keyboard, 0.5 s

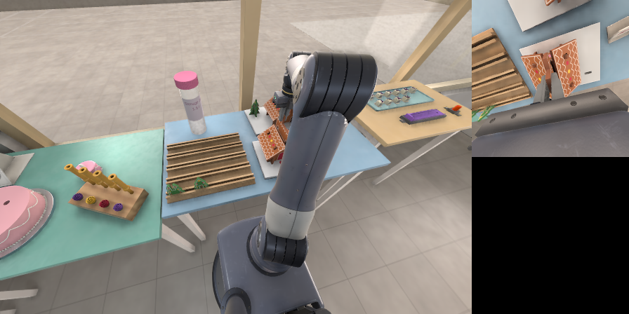R 208 453 559, 0 100 0, 98 0 20, 8. Base. Head -14 53. Camera 668, 0 80 60, 100 0 0

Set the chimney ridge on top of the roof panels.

> f12 x3
